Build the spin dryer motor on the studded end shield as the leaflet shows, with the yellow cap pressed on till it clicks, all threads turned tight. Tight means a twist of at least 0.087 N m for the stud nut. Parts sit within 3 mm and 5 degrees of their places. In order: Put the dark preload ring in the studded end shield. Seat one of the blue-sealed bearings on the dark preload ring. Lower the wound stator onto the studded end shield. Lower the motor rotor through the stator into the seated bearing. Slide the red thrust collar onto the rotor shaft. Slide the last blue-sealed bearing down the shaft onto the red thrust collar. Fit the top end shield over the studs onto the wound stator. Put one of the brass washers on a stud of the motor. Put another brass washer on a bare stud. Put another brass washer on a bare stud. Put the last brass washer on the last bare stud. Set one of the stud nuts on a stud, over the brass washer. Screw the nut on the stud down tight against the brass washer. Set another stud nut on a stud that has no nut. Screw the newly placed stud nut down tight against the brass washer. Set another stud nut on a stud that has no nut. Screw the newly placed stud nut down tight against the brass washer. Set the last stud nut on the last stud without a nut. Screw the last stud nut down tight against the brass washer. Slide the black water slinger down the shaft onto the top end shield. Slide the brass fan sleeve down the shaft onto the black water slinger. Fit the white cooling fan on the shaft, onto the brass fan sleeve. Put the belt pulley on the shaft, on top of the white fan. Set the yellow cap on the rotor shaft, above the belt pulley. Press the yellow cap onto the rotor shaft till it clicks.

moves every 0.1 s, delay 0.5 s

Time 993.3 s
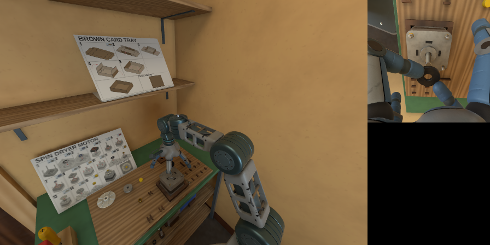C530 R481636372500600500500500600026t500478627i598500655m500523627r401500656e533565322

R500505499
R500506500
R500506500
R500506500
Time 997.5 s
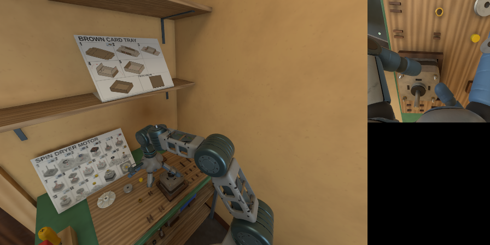C530 R459644360500600500500500600035t500473628i623500639m500527627r377500639e521568322

R495534497
R499525499
R500513500e499507500
hold
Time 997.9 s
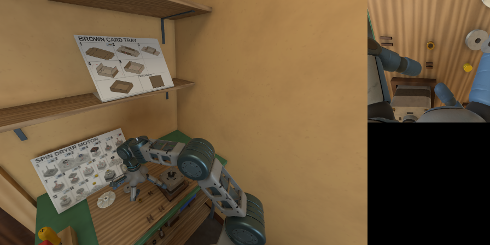C530 R443656351500600500500500600035t500473628i624500638m500527627r376500638e508573323

hold
hold
R500508500t500505500m500495500
R500515500
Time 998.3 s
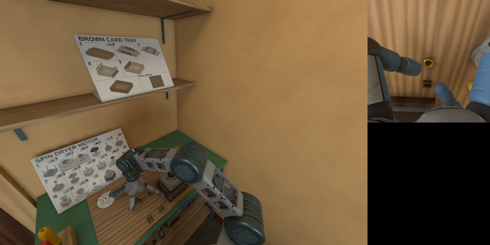C530 R440668350500600500500500600035t500473628i624500638m500527627r376500638e503578324

R500519500t500505500m500495500
R500519500t500501499m500499499
R501516500t500503498i498500501m500496498r502500502
R501512501t500501499i500500499m500498499r501500500
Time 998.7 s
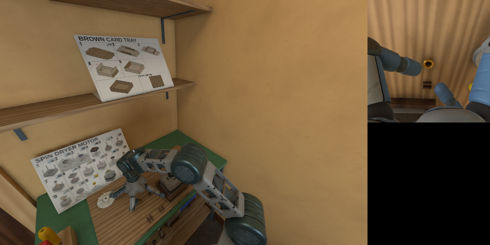C530 R440670350500600500500500600035t500473628i624500638m500527627r376500638e503579324

R500506500t500503498i497500502m500496497r502500502
Rt500504498i494500505m500494496r507500506
Rt500504497i493500506m500494496
Rt500499502i499500501m500502503r501500501
